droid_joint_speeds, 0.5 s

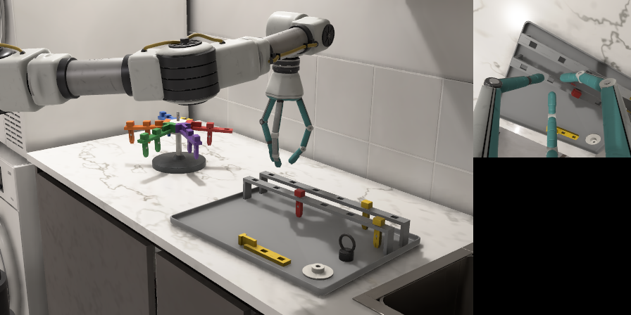R joints 102 57 -95 71 -86 96 -78, 599 -391 122, -2 1 -100, 4 -100 -1, 32, tips 0 -23 199, 20 12 199, -19 11 199. Torso joints 355. Base. Camera -357 -1445 588, 59 75 -31, 79 -62 0

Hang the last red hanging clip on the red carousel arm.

[-0.09, 0.13, 0.01, -0.06, -0.05, -0.10, -0.24, 0.82, 0.000, 0.000, 0.000, 0.000, 0.000, 0.000, 0.000, 0.000, 0.000, 0.000, 0.000, 0.000, 0.000]
